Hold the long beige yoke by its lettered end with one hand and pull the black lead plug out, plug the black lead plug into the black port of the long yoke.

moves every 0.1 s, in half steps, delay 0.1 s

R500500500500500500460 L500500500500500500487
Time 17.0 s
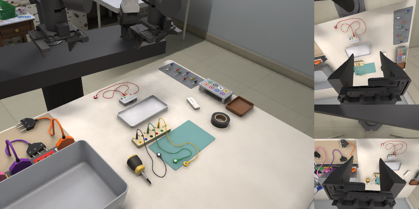C539 R435598423500600500581500558075 L499598446500600499582501558075

R505502497498498498460 L505504493496506499500
R513506492497494495460 L511512483490518501500
R525516481494488489481 L517522470482532501500
R539524471490482484500 L522530459475542502500
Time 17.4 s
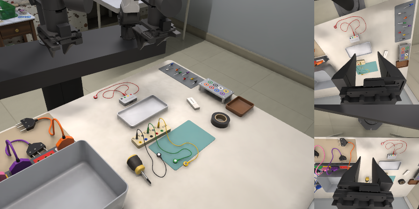C539 R436599422502600498580499560023 L500599444499600495586503551062

R552532461487476478500 L527534453469548502500
R564536451486472474500 L528536450469550502500
R570540448484468471500 L526536449469550502500
R575544446482468469500 L526534447469550502500
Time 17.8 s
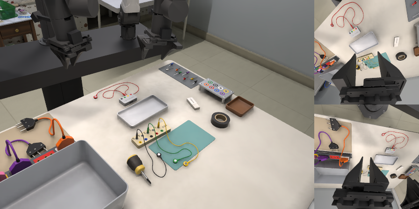C539 R447605415518598492569493572020 L505606435494597477597511522062

R575544446482468469500 L526534449467550501500
R573544446482468469500 L526536449467550501500
R573544446482466469500 L526536449469552502500
R572546448482468471500 L526538449469552502500
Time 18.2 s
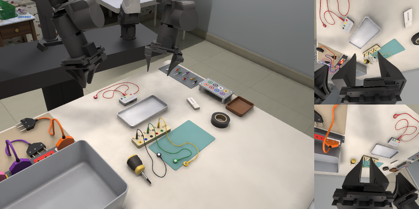C539 R461613404540591487550490586020 L510612425483590461598513486062

R572544450482470471500 L523538451469550502500
R572546452484472473500 L522540449469550502500
R569546458485474476500 L520544448469550502500
R564548461487476480500 L520546446469550502500
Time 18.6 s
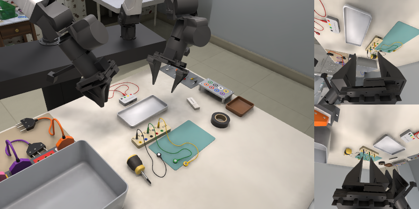C539 R474621395558580487531493595020 L514620416467581452588508453062

R558546466490480482500 L520552448469550502500
R553544469492482485500 L518558446469548502500
R544538476494486489500 L513556453475540502500
R533528485495492493500 L507546465484530502500
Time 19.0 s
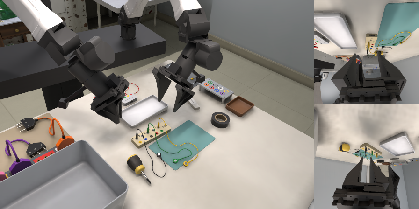C539 R485630389568572490518497598020 L518630406451571450568496427062

R520518491497496495500 L501530480490516501500
L499514492496508501500
L500504498
hold
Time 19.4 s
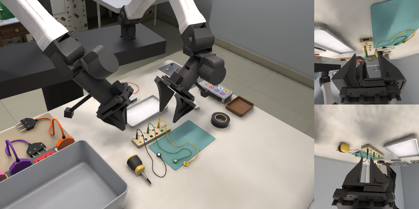C539 R488633387570570490516498599020 L518634402445568451560492421062

R502500500500498500497
R506504501 L496508497
R510510501500500498500 L491520493
R518516501 L490530488
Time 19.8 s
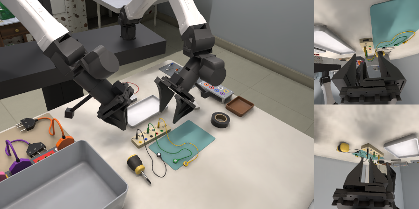C539 R489633387571570490515498599017 L518636402445568451560492421062

R524518502498502498500 L488538486502500500500
R526520502498502498500 L488540488
R522520501 L489536492502500500486
R520518499 L493524495
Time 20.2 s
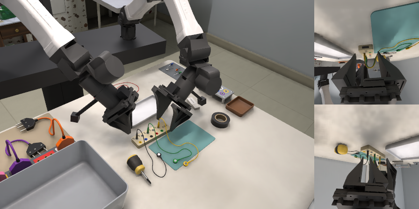C539 R493637387571569489516498599017 L516642399445568452560493420062

R518516499 L496512497500500500460
R516516498 L500506500500500500460
R514516498 L502506500500500500490
R513514496 L503514507504500499490
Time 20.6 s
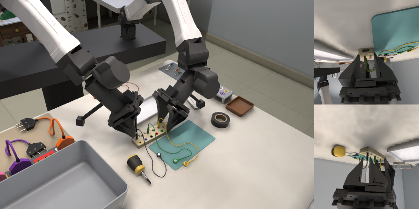C539 R496640387571569489516498599017 L515644399445568452560493420039

R513514496500502498496 L506526517511498496490
R510510498 L508542527520498491500
R504506499500500500500 L516556543526496488500
L517560547528494486500
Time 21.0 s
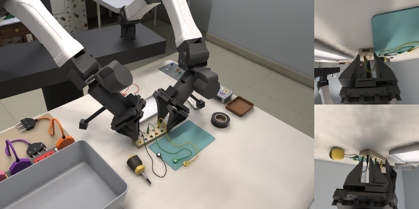C539 R498642387572569489516498599017 L515645399445569453560494420039

L516560545
R500502500500500500487 L518558545528494486500
L518556545
hold
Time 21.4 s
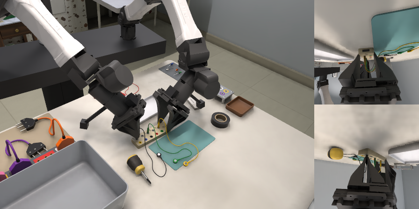C539 R498642387572569490516498599005 L515646400444569454560495420039

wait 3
R503496496
R507488495498500498500 L519556547527496484500
R513482496497500493500
R517476496495500491500
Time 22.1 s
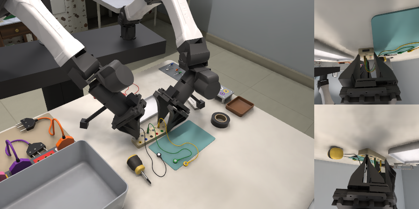C539 R498641387572569490516498599005 L515646400444569454560495420039

R520470491496500487500
R524462491496500485500
R529456494
R532454491494500483500 L520556545527494482500
R532456491
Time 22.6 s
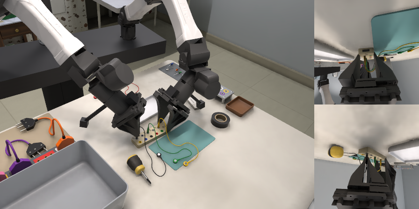C539 R499639387572568490516498599005 L515646400444568453560495420039

hold
hold
hold
R516494502500490498500 L518546539524496485500
R523496505500478502500 L515538533520496487500
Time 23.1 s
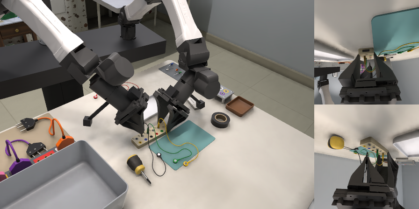C539 R502635386576564489516499599005 L515646400444568453560494420039

R530500513499468506500 L514532528518496488500
R528506514499464510500 L513528524516498490500
R524510514501468510500 L513528524516498490500
R520514515501474508500
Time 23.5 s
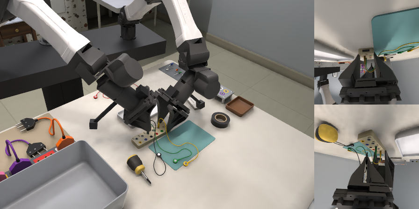C539 R507635388575566502498500600005 L515645399444568452560494420039

R512516512501484504500
R505516507
R501512506
R500506502
